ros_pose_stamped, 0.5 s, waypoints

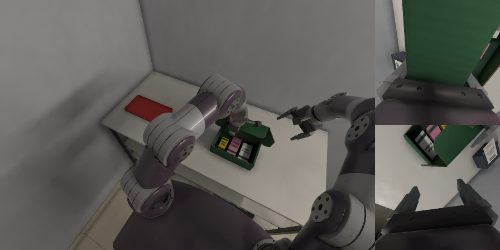R 580 -157 254, 15 30 -94, 50 80 33, 94. L 566 49 142, 43 -1 -90, -90 1 -43, 94. Base. Head 29 54. Camera 7 34 848, 51 28 -81, 48 -88 0
right_pose: {position: {x: 0.5796, y: -0.1572, z: 0.2537}, orientation: {x: 0.272, y: 0.947, z: 0.166, w: 0.032}}
right_gripper: {position: 0.0940}
left_pose: {position: {x: 0.5664, y: 0.0491, z: 0.1423}, orientation: {x: -0.684, y: 0.695, z: -0.160, w: 0.155}}
left_gripper: {position: 0.0940}
base: {forward: 0.0000, left: 0.0000, turn_left: 0.000}
head: {pan: 0.499, tilt: 0.950}

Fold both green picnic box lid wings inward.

right_pose: {position: {x: 0.5800, y: -0.1571, z: 0.2533}, orientation: {x: 0.272, y: 0.947, z: 0.166, w: 0.032}}
left_pose: {position: {x: 0.5469, y: 0.0582, z: 0.1965}, orientation: {x: -0.693, y: 0.706, z: -0.106, w: 0.105}}
base: {forward: -0.0001, left: 0.0000, turn_left: 0.000}
head: {pan: 0.499, tilt: 0.951}
